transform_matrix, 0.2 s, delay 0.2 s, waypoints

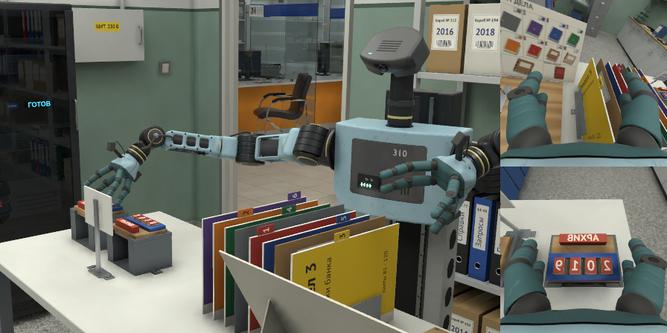R 395 -727 139, 74 -19 -64, -25 -97 0, 112, tips 19 -72 128, 19 70 128, -19 69 130, -19 -70 128. L 495 211 297, 80 -46 -38, -34 -88 33, 112, tips 19 66 131, 19 -66 131, -19 -66 131, -19 66 131. Base. Camera 1569 619 596, -80 -57 -21, -58 81 1
right matrix: 0.622 -0.250 0.743 0.395 -0.160 -0.968 -0.192 -0.727 0.767 0.000 -0.642 0.139; gripper: 0.112; thumb: 0.019 -0.072 0.128; index: 0.019 0.070 0.128; middle: -0.019 0.069 0.130; ring: -0.019 -0.070 0.128
left matrix: 0.484 -0.345 0.804 0.495 0.137 -0.878 -0.459 0.211 0.864 0.332 -0.378 0.297; gripper: 0.112; thumb: 0.019 0.066 0.131; index: 0.019 -0.066 0.131; middle: -0.019 -0.066 0.131; ring: -0.019 0.066 0.131
base: 0.000 0.000 0.000

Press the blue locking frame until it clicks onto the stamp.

right matrix: 0.620 -0.250 0.744 0.395 -0.160 -0.968 -0.192 -0.727 0.768 0.000 -0.640 0.133; thumb: 0.019 -0.076 0.126; index: 0.019 0.075 0.126; middle: -0.019 0.076 0.126; ring: -0.019 -0.075 0.126
left matrix: 0.483 -0.345 0.805 0.496 0.137 -0.878 -0.459 0.210 0.865 0.332 -0.377 0.297
